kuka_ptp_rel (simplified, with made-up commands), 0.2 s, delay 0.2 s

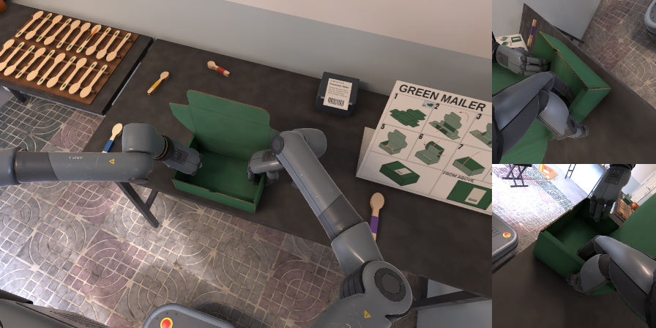R joints 57 46 -60 82 100 -67 -58, 600 -107 812, -5 -7 -100, -9 99 -7, 3, tips 17 37 122, 24 56 122, 6 56 124, -13 54 120. L joints 51 62 -69 116 56 -48 -30, 576 119 830, 43 24 -87, -1 97 26, 27, tips 17 -7 124, 24 -51 121, 6 -50 120, -12 -33 94. Torso joints 629. Base. Camera 209 -184 1659, 45 15 -88, 32 -95 0

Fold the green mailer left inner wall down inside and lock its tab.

R: GRIP(0.0)
L: PTP_REL {A1 0.15, A2 -0.34, A3 -0.47, A4 -0.31, A5 -0.65, A6 -0.55, A7 -0.16}
L: GRIP(23.9)
